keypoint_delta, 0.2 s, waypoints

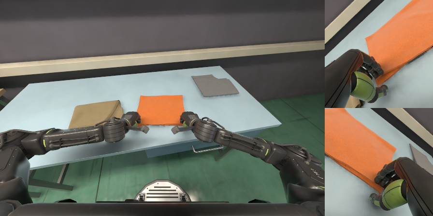R 114 512 324, -8 98 17, -7 -18 98, 25, tips 15 27 125, 21 67 125, 4 66 125, -12 67 122, -28 68 110. L -136 509 321, 6 98 16, -4 17 -99, 24, tips 15 -27 124, 21 -66 126, 4 -66 125, -13 -67 122, -28 -69 109. Base. Head 0 49. Camera 1377, 0 75 66, 100 0 0

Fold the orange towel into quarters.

R500499492500499499501502491t500500500i500500500m500500500r500500500l500500500 L500499493500500489500501498t500500500i500500500m500500500r500500500l500500500 B500500500 E500500
